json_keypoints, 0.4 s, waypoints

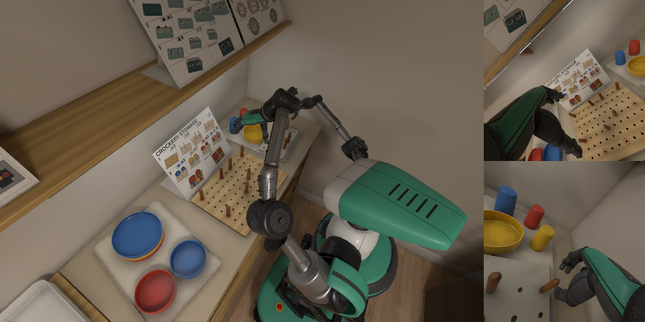R 552 -657 1007, 13 -4 -99, 94 -33 14, 35, tips 15 22 124, 24 72 125, 6 72 125, -10 40 66, -22 39 60. L 485 -58 1326, 0 0 -100, -100 0 0, 96, tips 15 12 123, 21 -106 124, 4 -106 125, -13 -107 122, -28 -104 102. Base. Camera 190 495 1895, 34 -56 -75, -83 -55 4
{"right": {"points": [536.2, -651.9, 1126.2, 526.1, -647.7, 1003.6, 577.7, -665.8, 1011.1], "thumb": [15.4, 21.7, 124.1], "index": [23.8, 71.7, 125.1], "middle": [6.3, 72.1, 125.4], "ring": [-9.7, 39.8, 66.4], "little": [-21.6, 39.2, 59.8]}, "left": {"points": [485.4, -58.9, 1445.8, 427.3, -58.4, 1325.9, 543.3, -58.5, 1325.7], "thumb": [15.1, 12.0, 123.1], "index": [21.1, -105.7, 124.2], "middle": [4.0, -106.2, 125.3], "ring": [-12.5, -106.9, 121.5], "little": [-28.1, -104.4, 102.2]}, "base": [0.0, 0.0, 0.000]}

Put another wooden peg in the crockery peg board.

{"right": {"points": [535.9, -651.4, 1090.8, 529.8, -649.0, 968.8, 573.3, -664.3, 975.2], "thumb": [15.4, 25.7, 124.1], "index": [23.8, 67.7, 125.1], "middle": [6.3, 67.1, 125.4], "ring": [-9.7, 40.1, 66.5], "little": [-21.4, 39.1, 60.0]}, "left": {"points": [485.4, -58.8, 1445.7, 427.2, -58.4, 1325.8, 543.2, -58.4, 1325.6]}}
